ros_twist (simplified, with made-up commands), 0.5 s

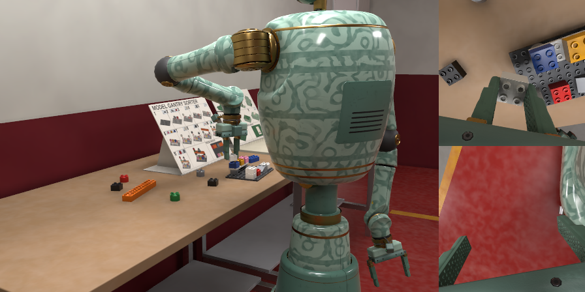R -33 -310 538, -26 -14 -96, 30 93 -21, 110. L 374 104 949, -1 1 -100, 6 -100 -2, 31. Base. Camera -1037 937 1301, 86 -48 -19, -49 -87 -1

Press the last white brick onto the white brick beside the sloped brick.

right_twist: {linear: {x: 0.000, y: 0.000, z: 0.000}, angular: {x: 0.00, y: 0.00, z: 0.00}}
right_gripper: {position: 0.110}
left_twist: {linear: {x: 0.061, y: -0.228, z: 0.000}, angular: {x: -0.01, y: 0.00, z: -1.20}}
left_gripper: {position: 0.018}
cmd_vel: {linear: {x: 0.000, y: 0.000}, angular: {z: 0.000}}
